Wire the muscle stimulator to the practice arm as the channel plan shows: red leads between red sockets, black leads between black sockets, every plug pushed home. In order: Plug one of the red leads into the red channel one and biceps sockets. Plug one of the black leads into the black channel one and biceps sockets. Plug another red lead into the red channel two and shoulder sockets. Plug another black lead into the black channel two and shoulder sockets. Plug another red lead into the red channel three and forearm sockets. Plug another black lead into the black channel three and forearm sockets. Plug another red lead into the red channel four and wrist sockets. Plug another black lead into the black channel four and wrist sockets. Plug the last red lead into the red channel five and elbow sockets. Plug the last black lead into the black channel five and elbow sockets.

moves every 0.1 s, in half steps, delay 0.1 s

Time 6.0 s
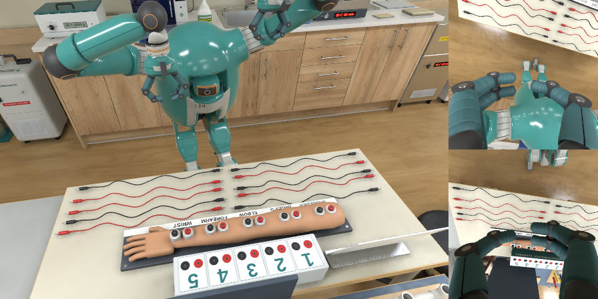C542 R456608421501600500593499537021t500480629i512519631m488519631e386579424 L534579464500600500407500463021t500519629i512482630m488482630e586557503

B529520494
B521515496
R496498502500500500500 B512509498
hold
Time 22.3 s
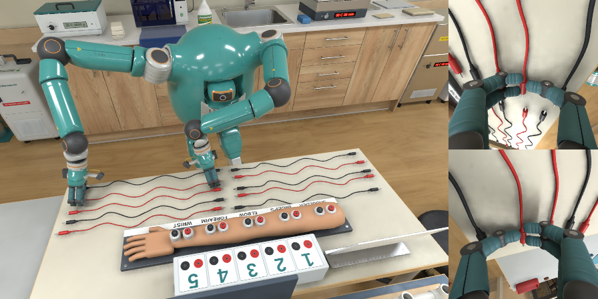C542 R366694393482595474517477404004t500488629i512508630m488510631e360585457 L486694415526595482483523596004t500512629i512492630m488489631e540616444

hold
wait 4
R498500499 L501500498
R499488497 L501490498
R505466496501500498500 L504466498497498501500
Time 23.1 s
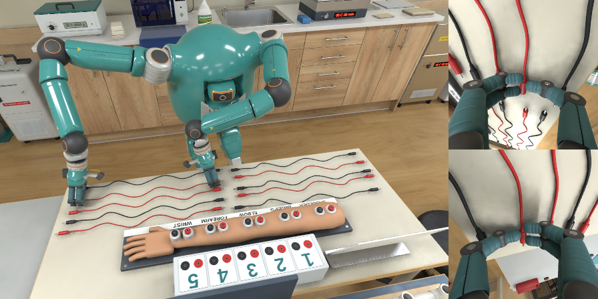C542 R366694393482595474517477404004t500488629i512508630m488510631e360585457 L487694415526595482484522596004t500512629i512492630m488489631e540616444

R514446497501500494500 L507442497495496504500
R529430494500502488500 L516420493491492511500
R545422488500502484500 L525408490487488518500
R558416482502502478500 L533398485482486522500e576438506
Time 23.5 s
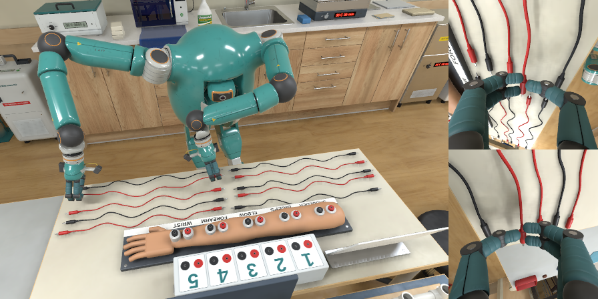C542 R370684392486596475516477404004t500487630i512508630m488510631e359582463 L488683414523595479480525595004t500512630i512492631m488489631e545610443

R567414478501502475500e495502520 L536394482479484522500e579438513
R570412477502502473500e494506513 L536390482478482524500e580444518
R569414479502502473500e498506503 L538394483477482526500e580452523
R570412477502504473500e500506496 L545404480477482526500e580462530
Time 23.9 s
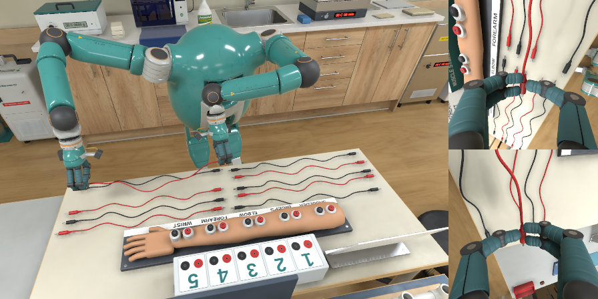C542 R384665388502597476510476403004t500487630i512508630m488510631e358581468 L495660411510594467464534587004t500512630i512492631m488489631e562597446

R570414477502504473500 L551420477476482528500e582476534
R576424476502502473500 L562446472474480531500e592496542
R581440475502502473500 L572472467472478534500
R592460472501504475500 L581490463469476535500
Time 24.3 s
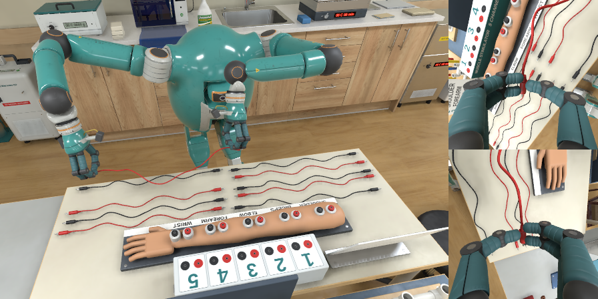C542 R400647384521595478504476403004t500487630i512508630m488510631e359582466 L506643406496587450445540573004t500512630i512492631m488489631e580592453

R600480470501504475500 L585500461469476535500
R607492467501502475500 L585502461468476537500
R610498466500502474500 L585504461468474537500
R611502467500502474500 L587506462468474537500e565556570
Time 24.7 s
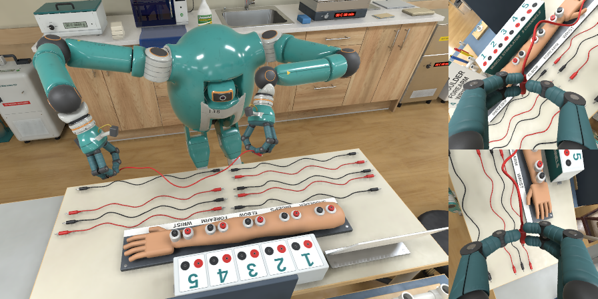C542 R421641378538590478497478403004t500487630i512508630m488510631e362583455 L523641397486570430423537553004t500512630i512492631m488489631e601602467

R610502469502502473500 L586504459466476536500e554556568
R610502469502502473500 L586504459466476536500e542562565
R611502467500504474500 L586502459468476537500e532568562
R610504466500504474500 L586502459470476533500e520580555
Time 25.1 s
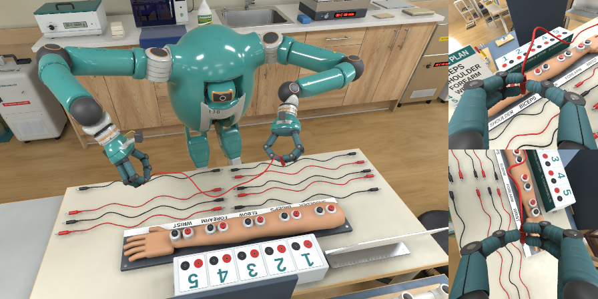C542 R446641371554582479492480402004t500487630i512508630m488510631e367586442 L542641388484547413407523529004t500512630i512492631m488489631e612614481

R610504469501502475500 L582504461472478530500e506600548
R610502469501502475500 L566506468476484523500e496594537
R611500467500502474500 L550512476483488516500e489576526
R611502467500504474500t500516488m500487493 L527512486e487554513
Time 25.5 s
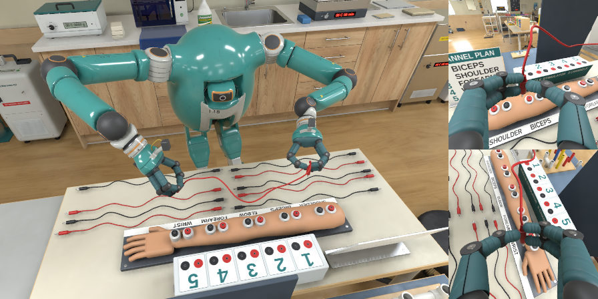C542 R470641364568571479486484402004t500487630i512508630m488510631e377589428 L559641380490526404401506512004t500512630i512492631m488489631e615632492

R611502467500504474500e559522445 L510508495496498502500e489532507
R610504469501502475500e567528445 L500506500499498502500
R610500469501502475500e565536451
R610504469502504473500e571546452
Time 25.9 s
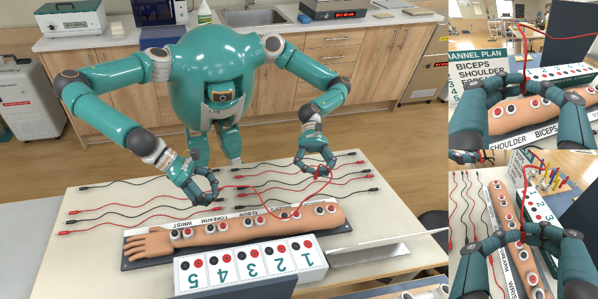C542 R495641358579557478482488402004t500487630i512508631m488510631e390595416 L562643378492522403400503509004t500512630i512492631m488489631e613640494

R611504467500504474500e575550457
R610510469498502476500e580558462 L500500500
R609518471500502477500
R607530471501502479500
